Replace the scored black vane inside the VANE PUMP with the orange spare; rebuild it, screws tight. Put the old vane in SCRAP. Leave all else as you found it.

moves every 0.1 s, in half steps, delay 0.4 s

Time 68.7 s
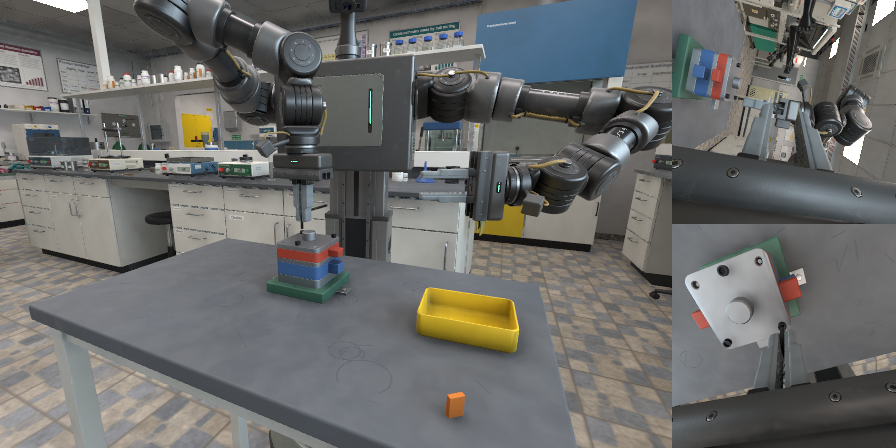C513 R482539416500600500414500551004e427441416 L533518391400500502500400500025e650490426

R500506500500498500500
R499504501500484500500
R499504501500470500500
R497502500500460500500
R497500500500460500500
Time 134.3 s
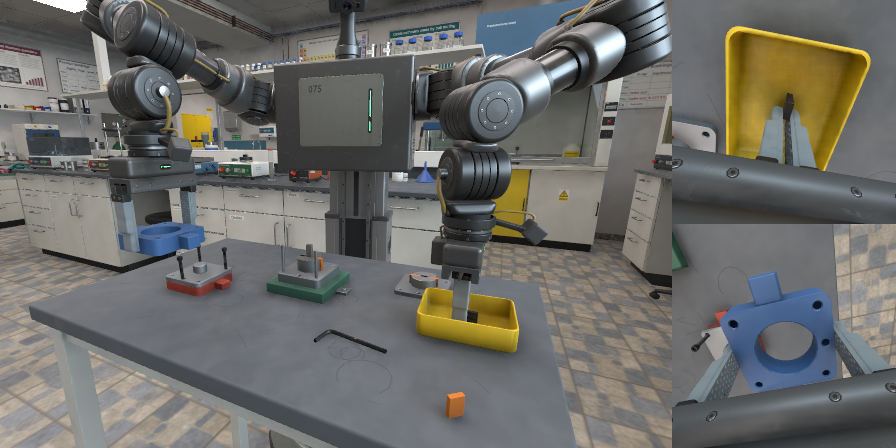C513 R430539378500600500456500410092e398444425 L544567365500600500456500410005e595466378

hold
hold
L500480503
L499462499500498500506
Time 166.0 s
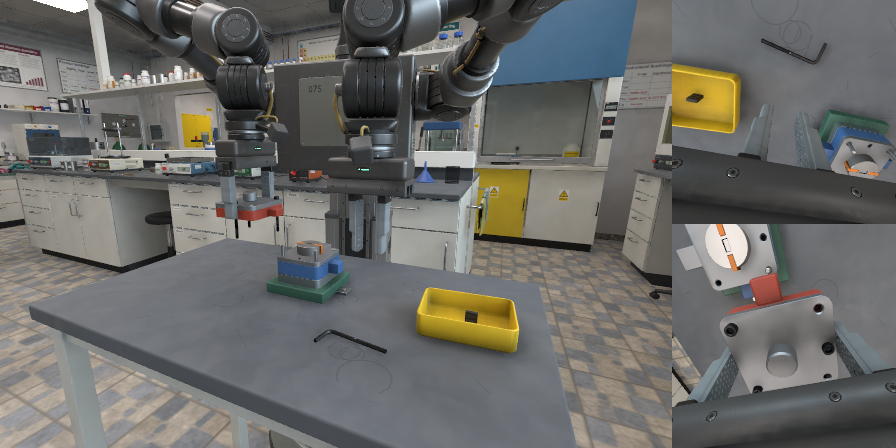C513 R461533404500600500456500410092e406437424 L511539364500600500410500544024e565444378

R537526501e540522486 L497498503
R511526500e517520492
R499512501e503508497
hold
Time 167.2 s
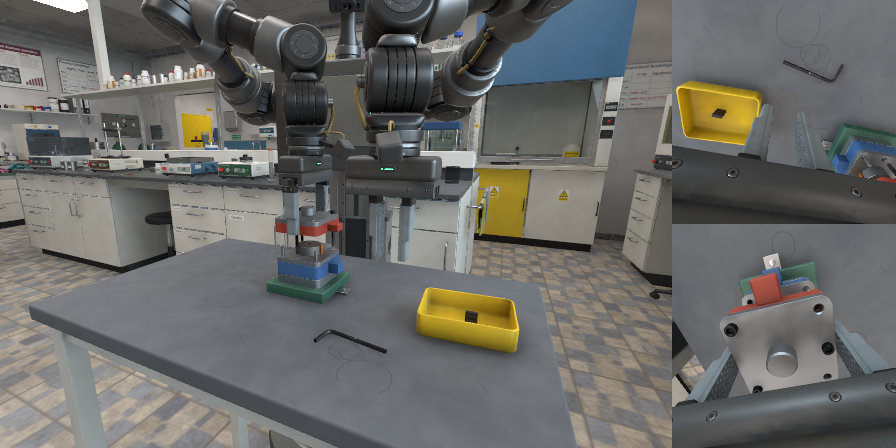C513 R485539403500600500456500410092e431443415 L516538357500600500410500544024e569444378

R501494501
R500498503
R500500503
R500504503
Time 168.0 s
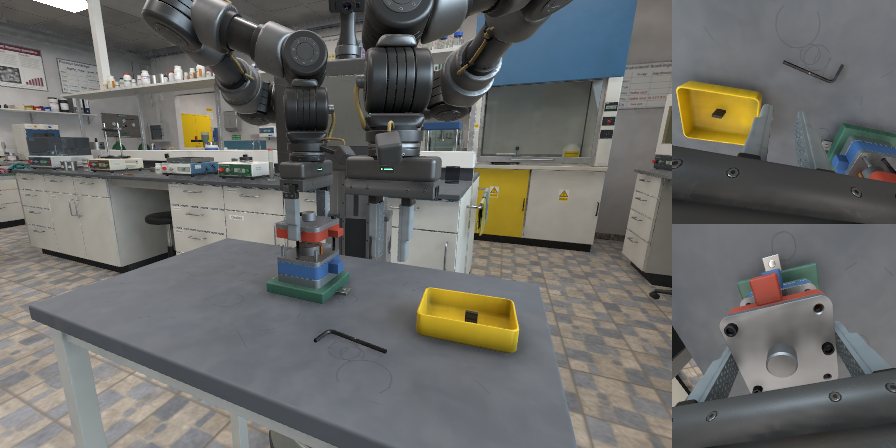C513 R485542403500600500457500410092e432445414 L516538357500600500410500544024e569444378

R501512501
R501506501
R500500503
hold
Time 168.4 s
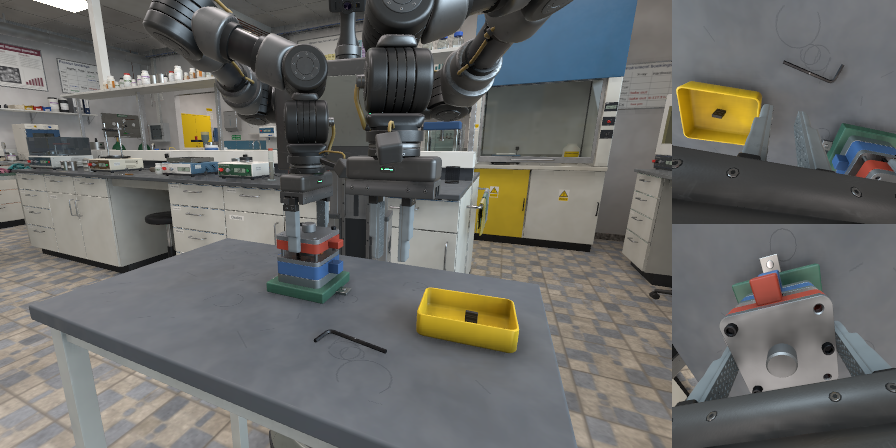C513 R485548402500600500456500410092e432449413 L516539357500600500410500544024e569444378

hold
hold
R501498501500500500518
hold
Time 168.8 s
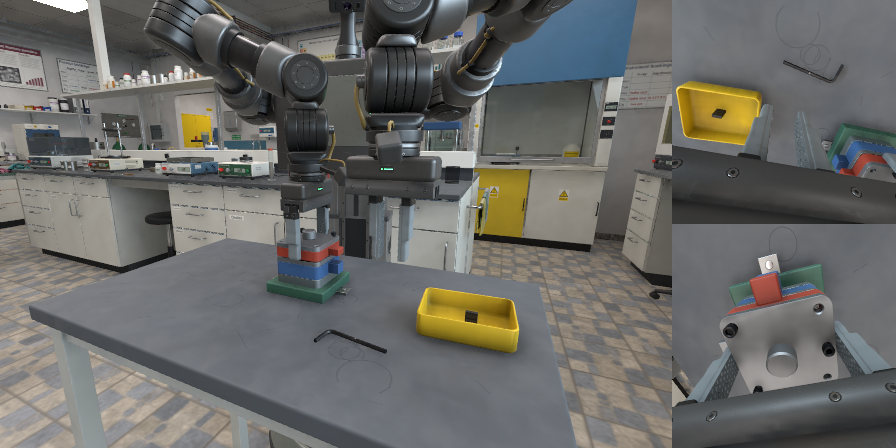C513 R485550402500600500456500410092e432451412 L516538357500600500410500544024e569444378

hold
hold
hold
hold
hold
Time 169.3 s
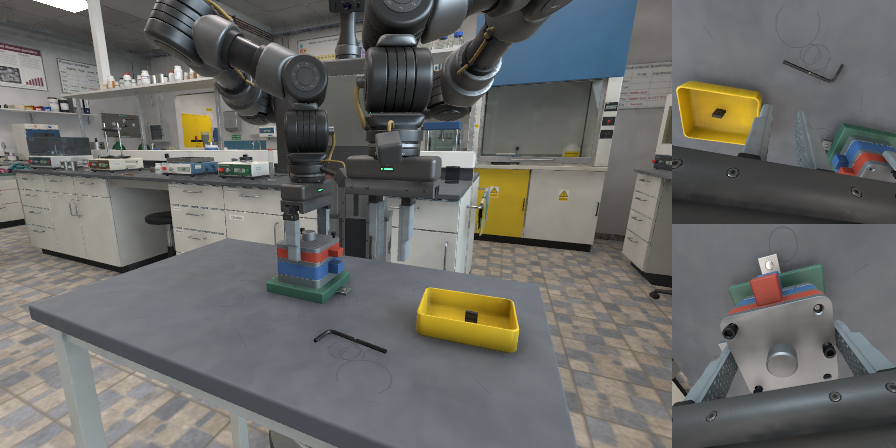C513 R485550402500600500456500410103e432452412 L516538357500600500410500544024e569444378

hold
hold
hold
hold
R500502500
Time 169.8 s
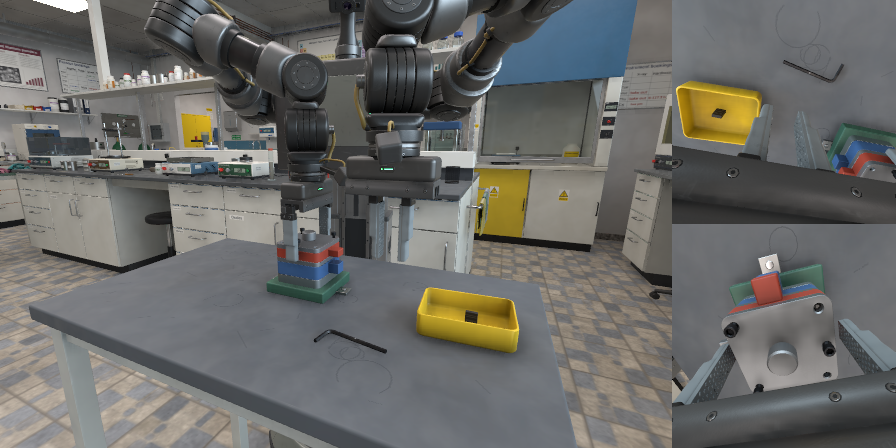C513 R485550403500600500456500410110e432451412 L516538357500600500410500544024e569444378

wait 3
R500478500 L500502500500506500518
R499456501500500500460 L497508500500516500500
R497442506500500500460 L493512498500526500500
R494444514500500500460e490452515 L493516498500536500500
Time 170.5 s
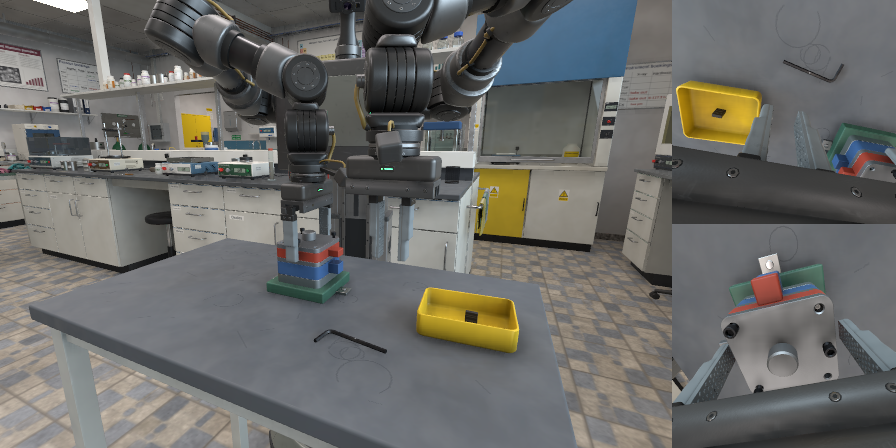C513 R485551403500600500456500410110e432452412 L516538357500600500410500544024e569444378

R491460525500500500460 L492518497500540500500
R488482537500500500460 L490520498500540500500
R487496541500500500460 L490520498500540500500
R485500539500500500460 L492518497500540500500
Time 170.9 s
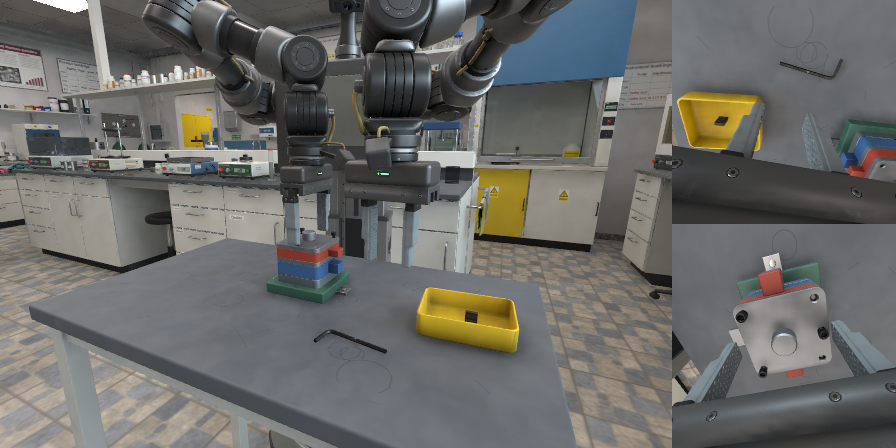C513 R485542403500600500457500410089e431446414 L515540357500600500417500556042e568445378

R485500539500500500461 L492518497500540500500
R487500541 L493518498500540500500
R488506539 L492518500500542500500
R488514537 L490518498499542501500e492516497
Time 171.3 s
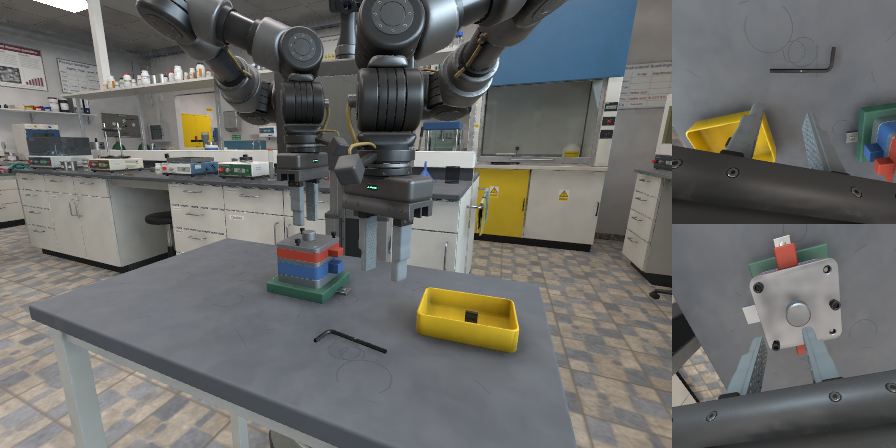C513 R483538409500600500457500410038e428441416 L513544357500600500434500575042e564446377

R491526525 L492520497499540501500e493518496
R496530510 L494520497500540500500
R503522492 L492518497500540500500
R507510479 L492520500500540500500e489518497
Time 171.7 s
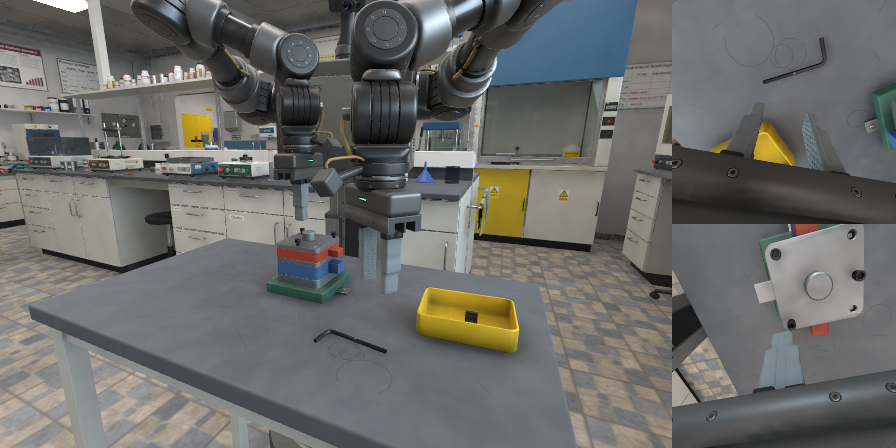C513 R480539419500600499457500410000e426441416 L511548356500600500462500592042e561447377

R513502479 L490518498500540500500e493524496
R519500485 L492518497500540500500
R534500475 L493520496500540500500
R541498471 L493522496500540500500
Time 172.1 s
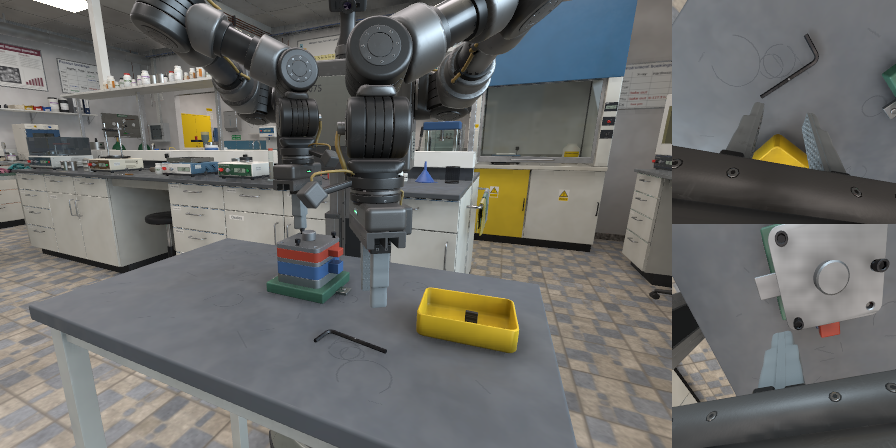C513 R479544419500600500456500410000e426445415 L510552355500600500490500599042e559450377

R528498489 L493522496500540500500e492520497
R504498516 L493520496500540500500e494520497
R471500534 L492518497500540500500e490516498
R449500530 L489514500500538500500
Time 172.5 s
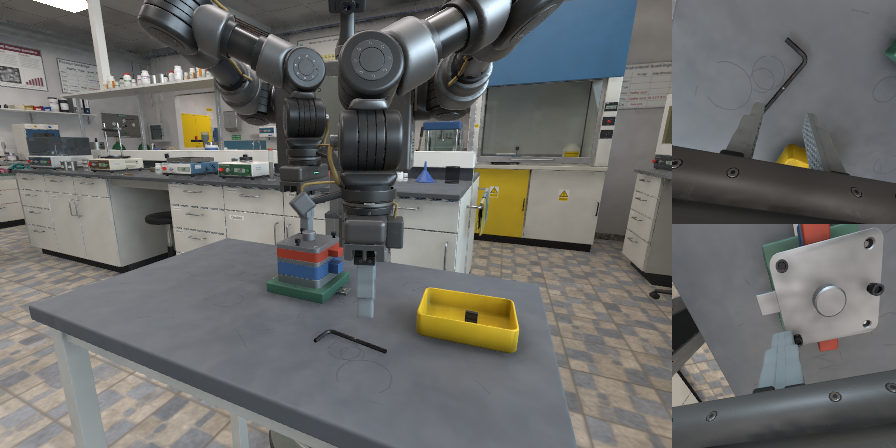C513 R483544417500600501457501410000e429446414 L508556356500600500515500599042e557454376

R460500508 L490512501500532500500
R489500486 L494510500500522500500e496514499
R513500479 L500508497500512500500e501510499
R523500483
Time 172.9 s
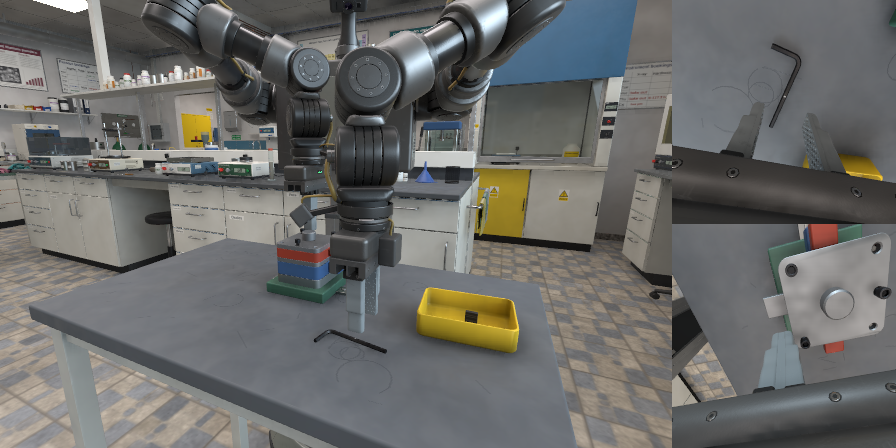C513 R483544419500600500457500410000e430446414 L507560354500600500546500589042e555457376

R539500476
R543500469
R530500488
R505500514e510490502
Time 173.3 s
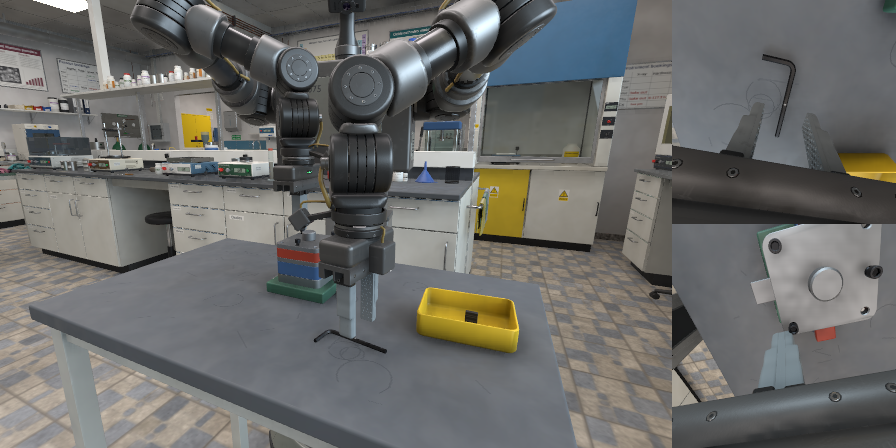C513 R479544418500600500457500410000e426446414 L505562354500600500558500581042e553459376

R471498534
R449498533
R462500509
R489502486
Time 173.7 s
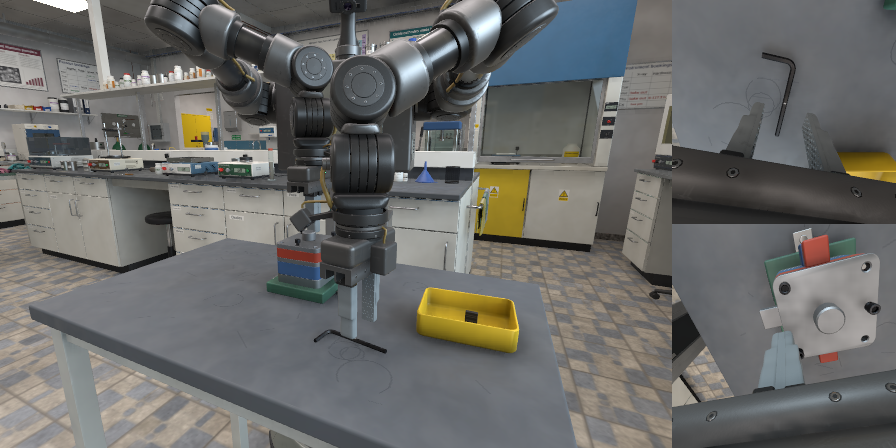C513 R487544416500600500456500410000e432447413 L506562354500600500558500581042e553459376

R512500478
R523500483
R536500476
R541500471
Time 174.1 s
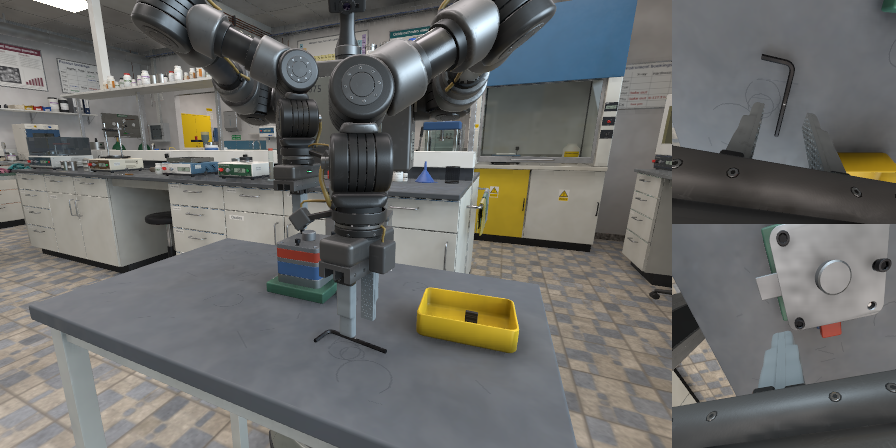C513 R479544420501600499456500410000e426445415 L505562355500600500558500581042e553459376

R528498489
R505498514
R471500534
R449500530
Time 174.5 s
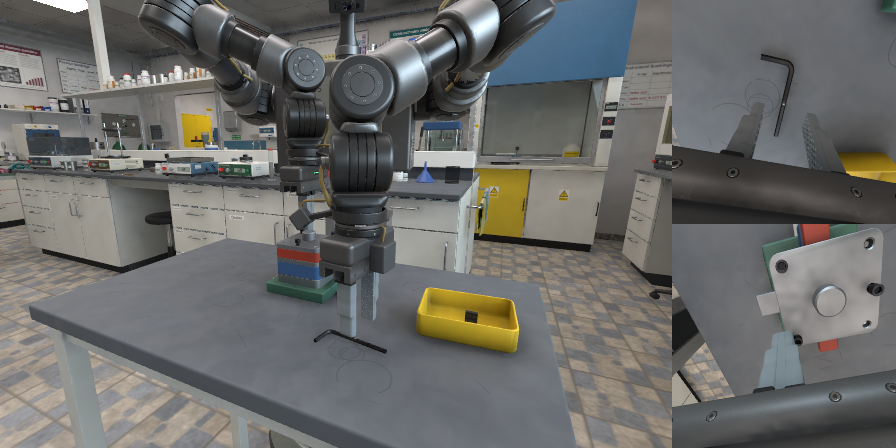C513 R484544417500600501457501410000e429446414 L505562355500600500558500581042e553459376

R459500509
R489500486
R513500479
R524500482
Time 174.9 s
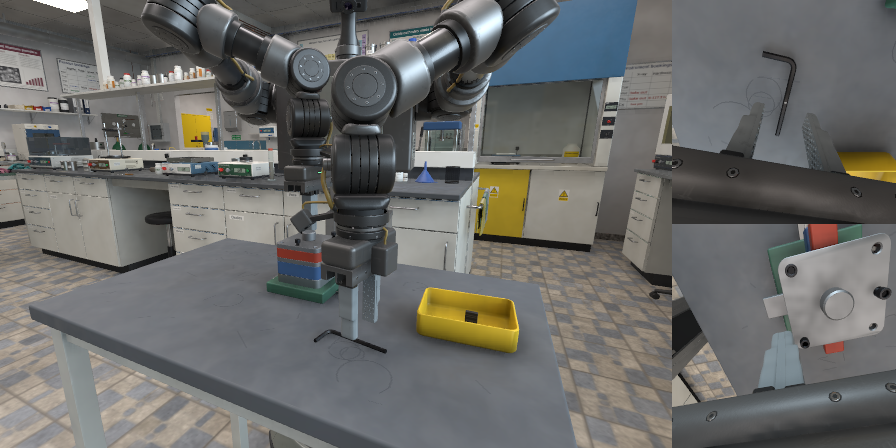C513 R483544419500600500457500410000e431446414 L506562354500600500558500581042e553459376

R539500476
R543500469
R530500488
R505500514
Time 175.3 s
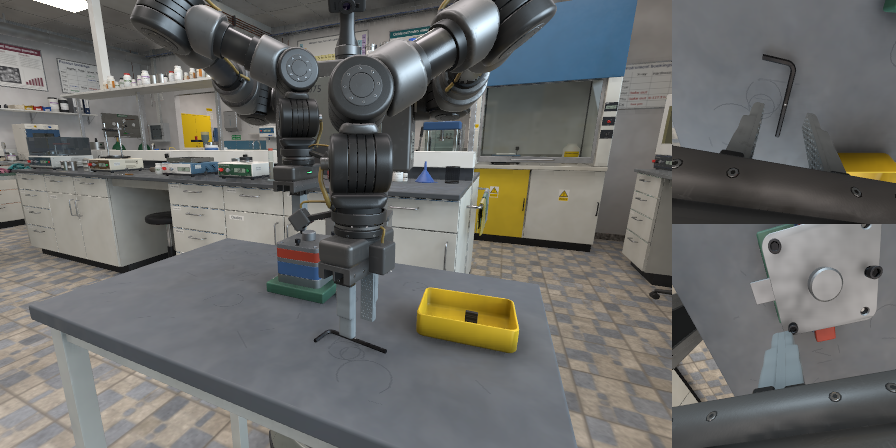C513 R480544418500600501457501410000e426446414 L505562354500600500558500581042e553459376

R471500534
R447498532e456490509
R460498511
R489500486
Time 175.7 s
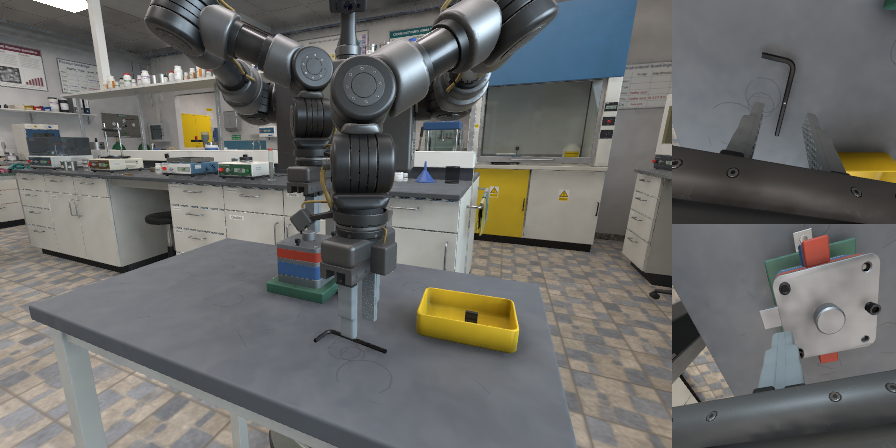C513 R487545416500600500456500410000e432447413 L506562354500600500558500581042e553459376

R514502478
R524500482
R537500475
R540500472
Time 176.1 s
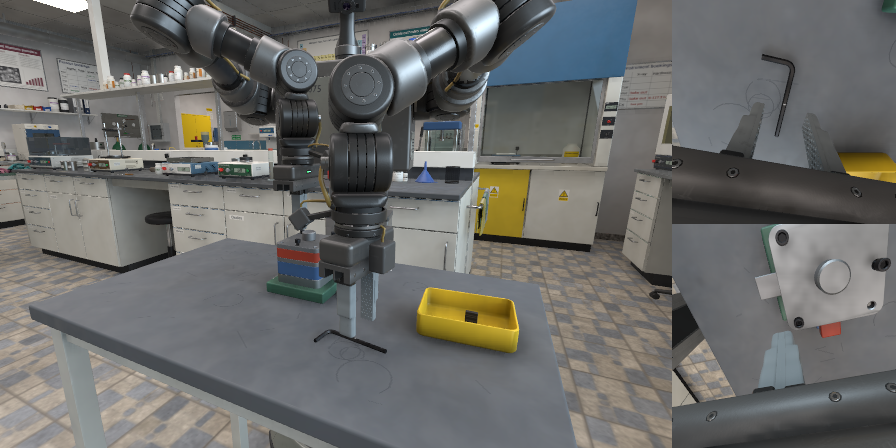C513 R479544420501600499457500410000e426445415 L505562355500600500558500581042e553459376

R528500489
R507498513
R477498528
R457498525
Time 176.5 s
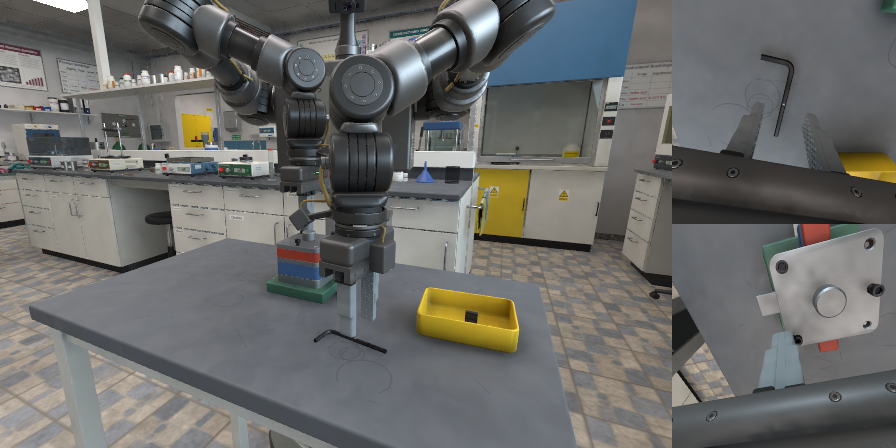C513 R484544417500600501457501410000e429446414 L505562355500600500558500581042e553459376

R466500508
R489502489
R513502479
R524500482
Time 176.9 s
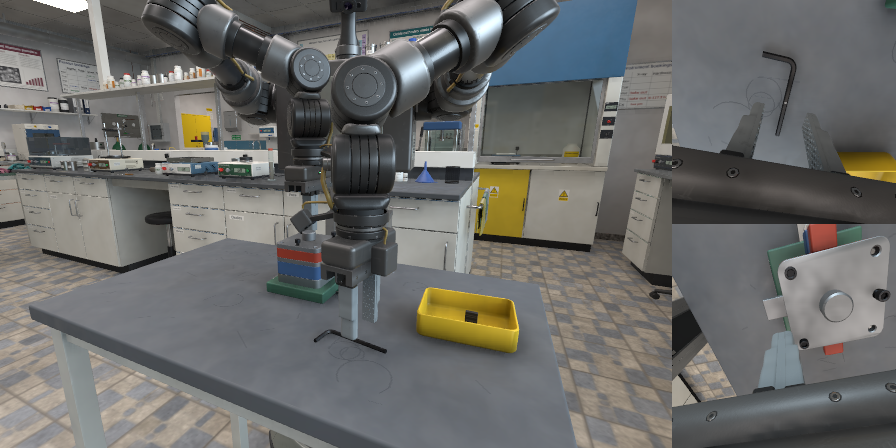C513 R485544418500600500457500410000e431446414 L506562354500600500558500581042e553459376

R523500483
hold
hold
hold
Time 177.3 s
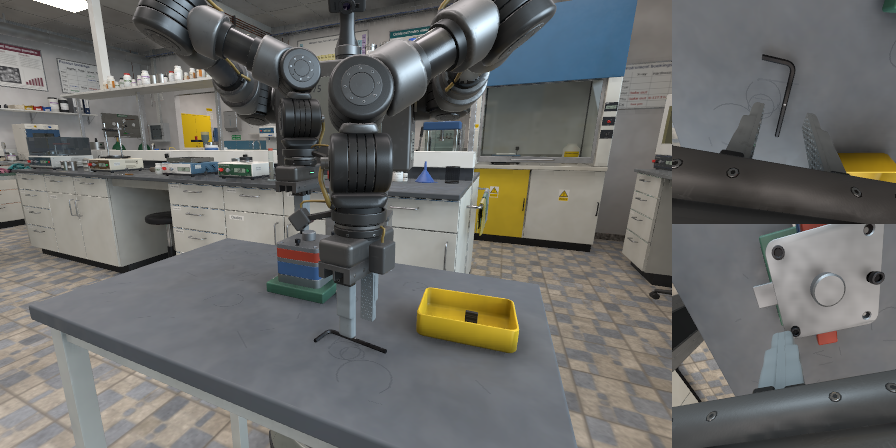C513 R481544418500600501457501410000e427446414 L505562355500600500558500581042e553459376

hold
hold
hold
L500502497
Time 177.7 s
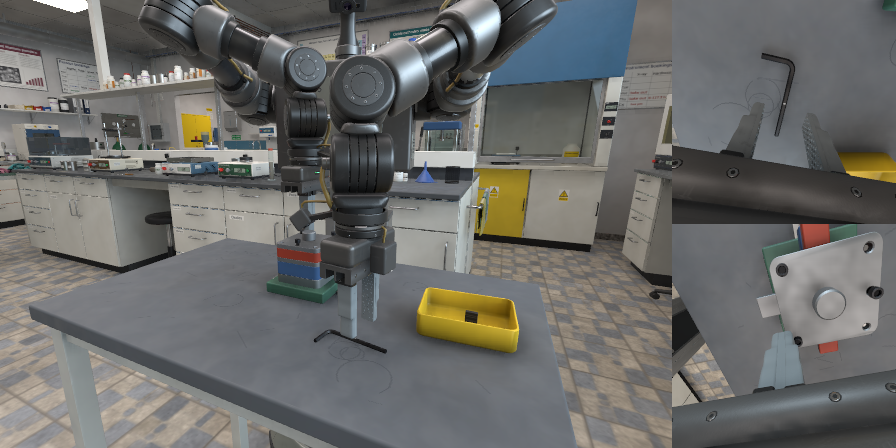C513 R483544417500600501457501410000e429447414 L505562355500600500558500581042e553459376

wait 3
R501490501 L501514499500498500478
R504480507 L501526499
R516470502 L501532499500498500500
R531472492 L500528500
R548486481
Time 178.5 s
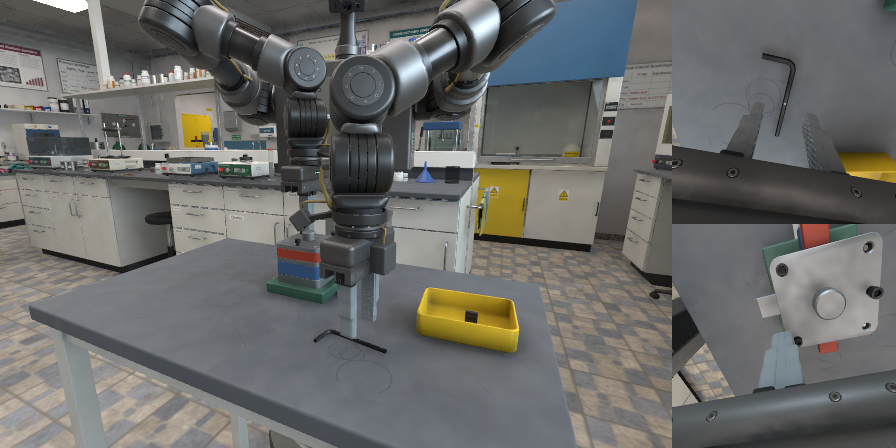C513 R483544417500600501457501410000e429447414 L505562354500600500558500581042e553459376

R558504477e559502495 L500506500499500501480
R541524482
R517532489 L500504497500500500500
R506524486
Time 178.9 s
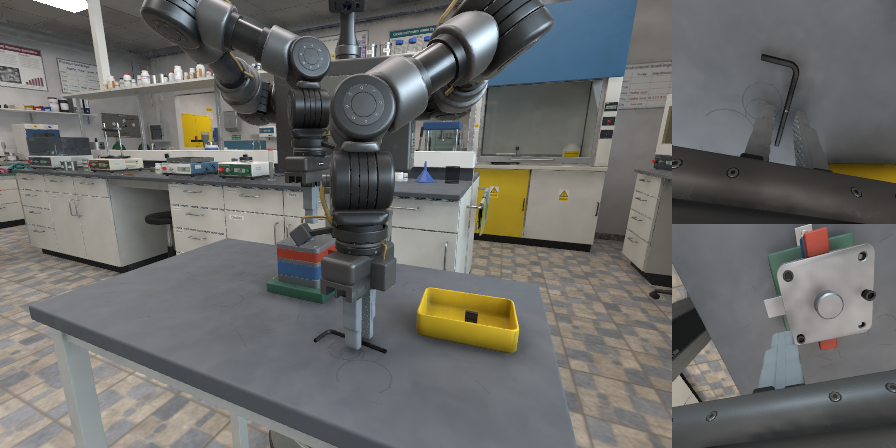C513 R486539417500600500456500410000e431443415 L506568354500600500557500582020e552464375

R506510477
R513502479
R520500483
R534500475
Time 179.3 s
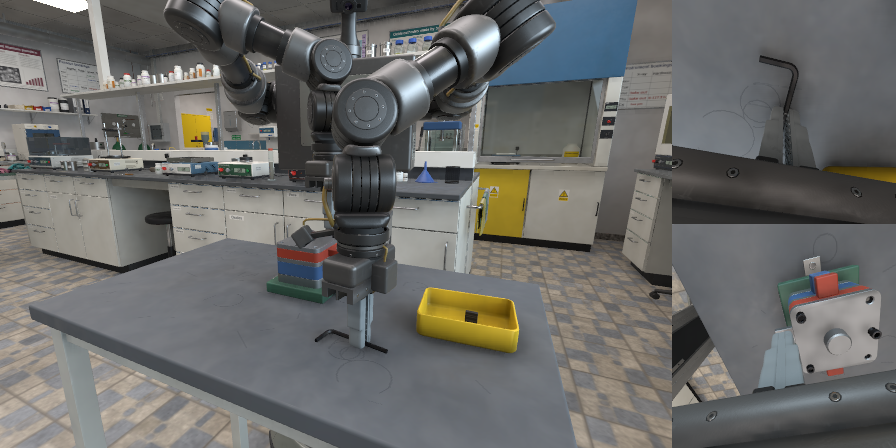C513 R495543413500600500457500410000e440445413 L506568354500600500557500582005e552464375

R539500471
R527500490
R504500516 L501502499
R470500532 L501490499
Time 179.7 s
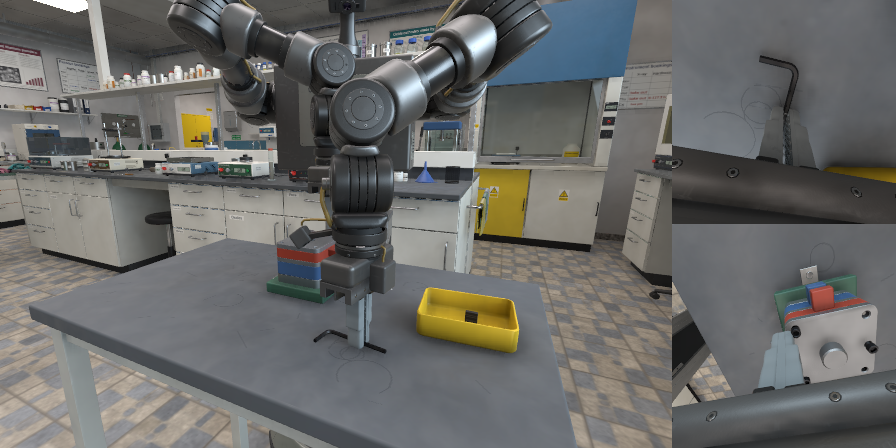C513 R497544410500600500457500410000e442447413 L505568354500600500557500582005e552464375

R447498529 L500474500
R460498508 L499458501
R490500487 L499452501
R513500482 L501454499
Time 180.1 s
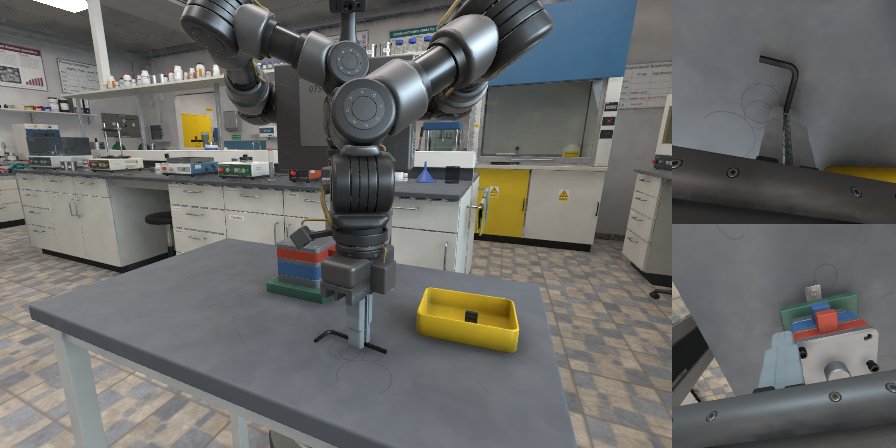C513 R502544409500600500457500410000e447448413 L506568354500600500557500582005e552464375

R523500483 L504464499
R537500475 L501480499
R541500471 L501494499
R528498489
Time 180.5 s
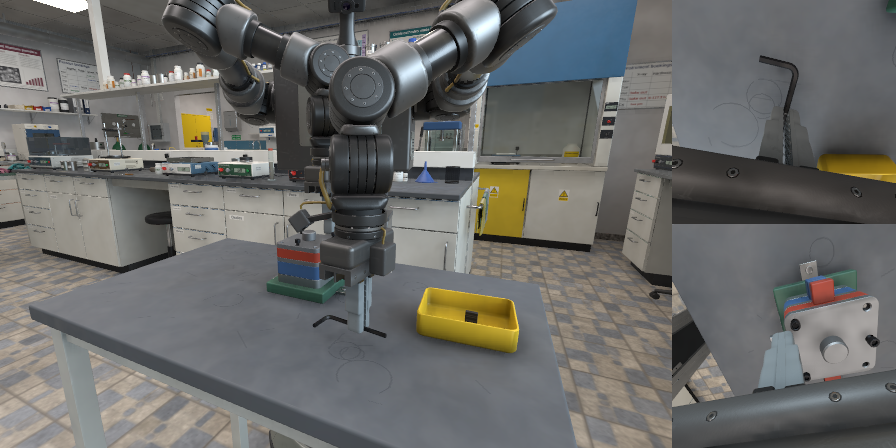C513 R495544411501600500456500410000e440447413 L505561354500600500557500582005e554459376

R505498514
R471500534
R447500532
R459500509
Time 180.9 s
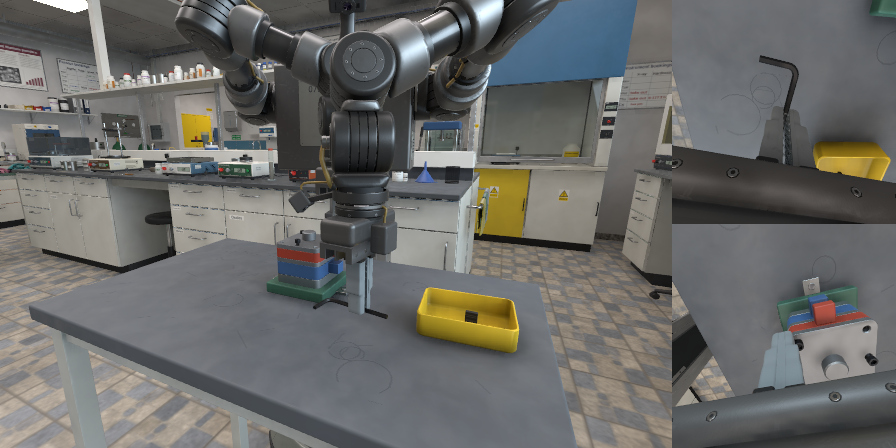C513 R501544408500600501457501410000e446448413 L506556354500600500557500582005e554455376

R489500486
R513500479
R524500482
R537500475
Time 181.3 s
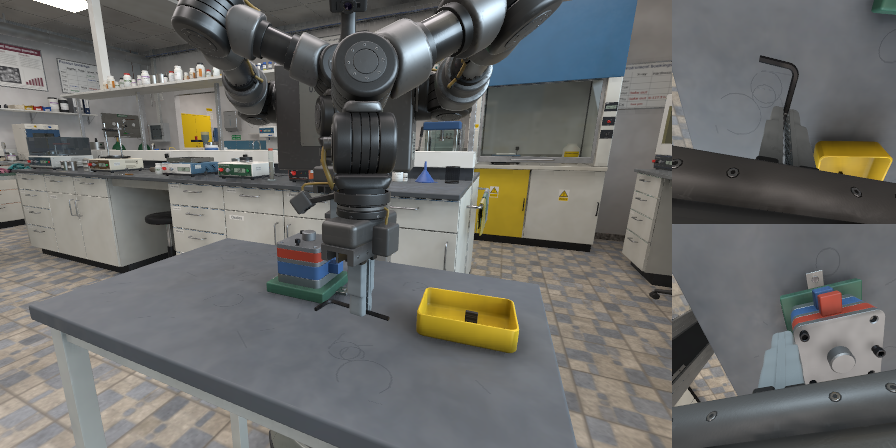C513 R497544412500600500457500410000e442448413 L506556354500600500557500582005e555455376

R541500471
R528500489
R505500514
R470500532e477490503
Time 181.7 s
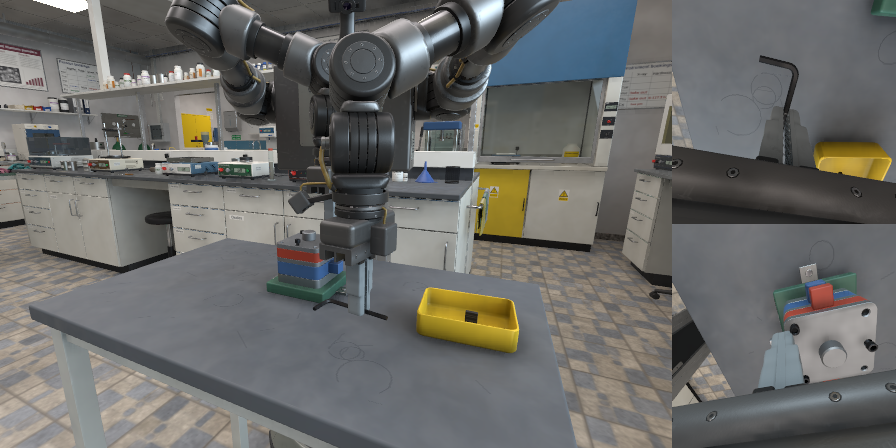C513 R497544410500600501457501410000e442448413 L505556354500600500557500582005e554455376

R447498532
R462498509
R490500487
R513502479
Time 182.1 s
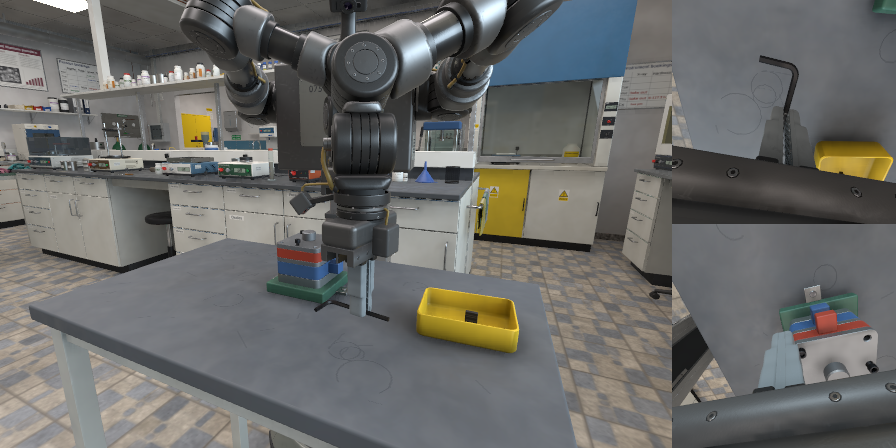C513 R502544409500600500457500410000e447448412 L506557354500600500557500582005e555455376

R524500482
R537500475
R541500471
R528500489
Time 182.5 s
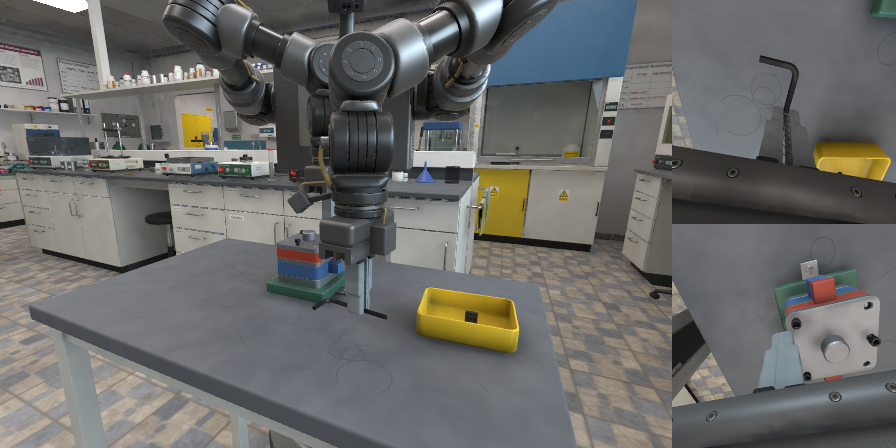C513 R495544411501600499456500410000e441447413 L505556354500600500557500582005e555455376

R505500514
R473500532
R449498530
R459498509
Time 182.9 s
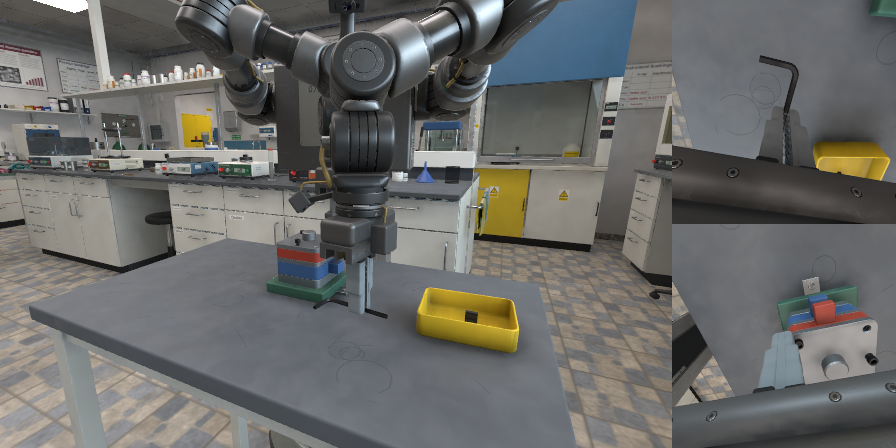C513 R501544408500600501457501410000e446448413 L506556355500600500557500582005e555455376

R489500486
R513502479
R524502482
R539500476
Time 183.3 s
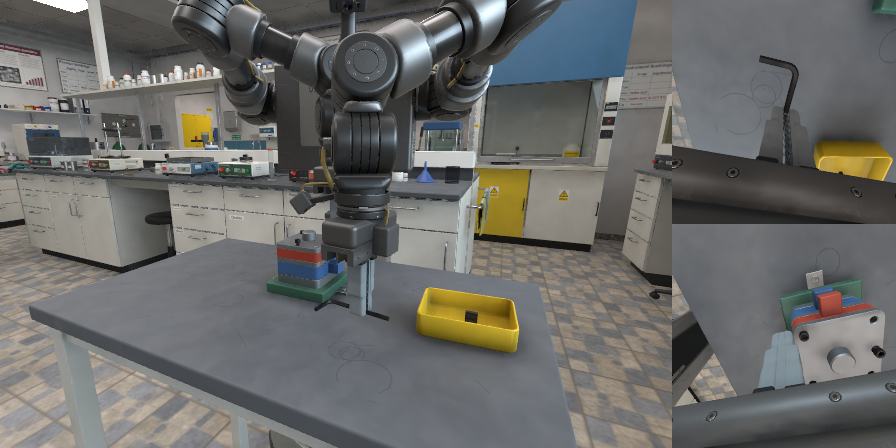C513 R497544412500600500457500410000e442447413 L506556354500600500557500582005e555455376

R553502468
R554502481
R547502494 L513506490
R491504517
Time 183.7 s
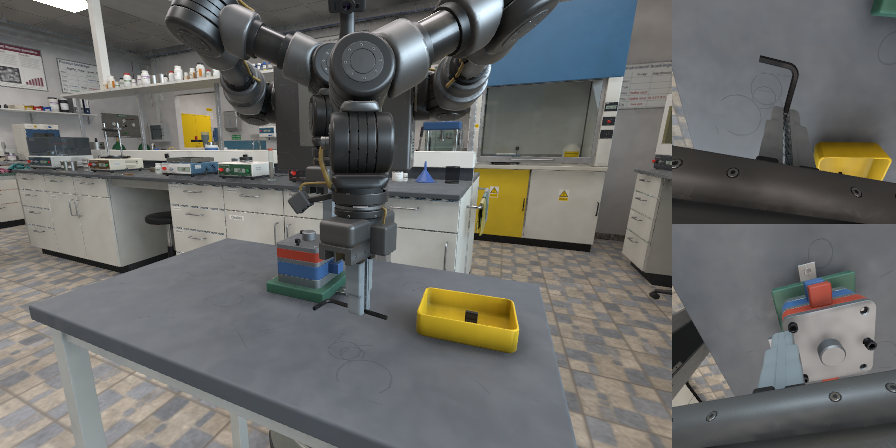C513 R495544411499600501456500410000e442447413 L505556354500600500557500582005e554455376

R456498523
R455496511 L486494508
R480498494 L489496506
R513502482
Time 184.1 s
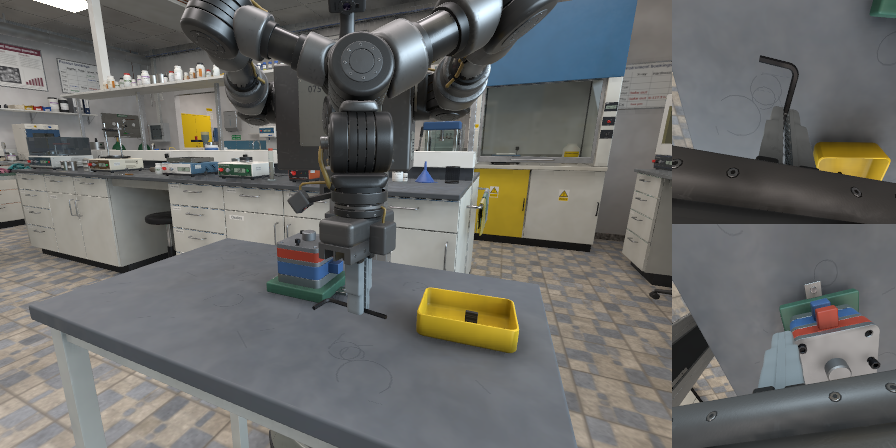C513 R503545409499600501456500410000e447448413 L506557354500600500557500582005e555455376

R529502481
R529502481 L506502497
L503502497
hold
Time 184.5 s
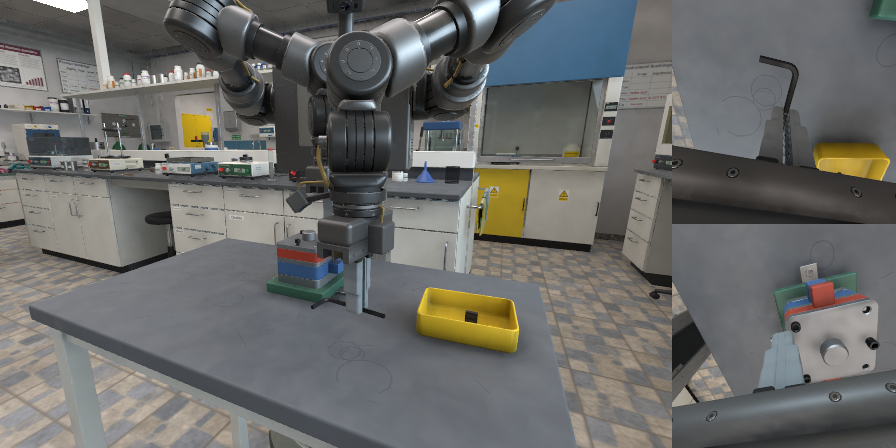C513 R495544411501600499456500410000e441448412 L504556355501600500557500582005e554455376

hold
hold
hold
L497500500
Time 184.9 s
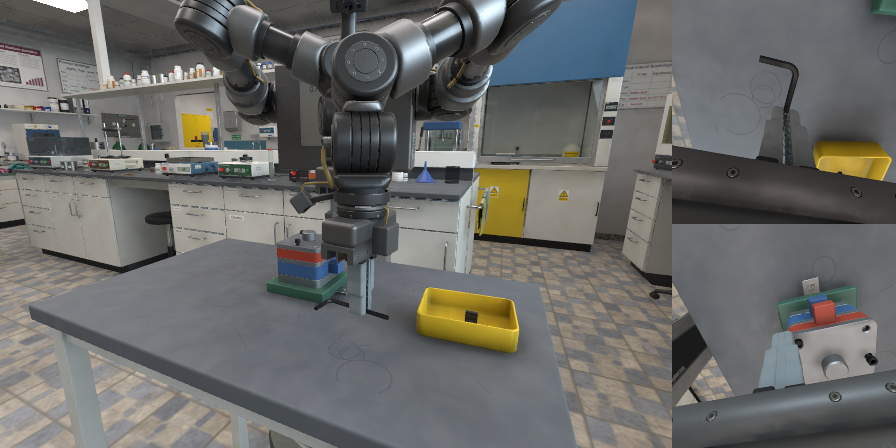C513 R500544409500600500457500410000e444448412 L506556354500600500557500582005e555455376

hold
hold
hold
R501500504
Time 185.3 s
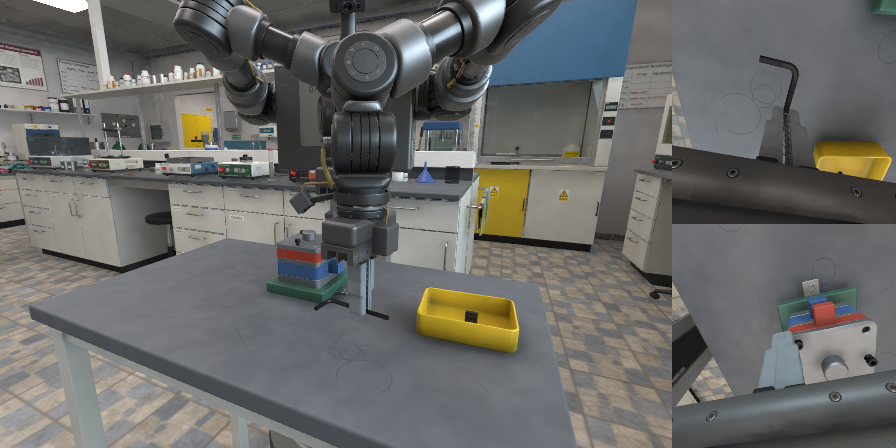C513 R500544409501600500457501410000e444448412 L506556354500600500557500582005e555455376

R506500511
R490500518
R470500518
R473500504
R490500487
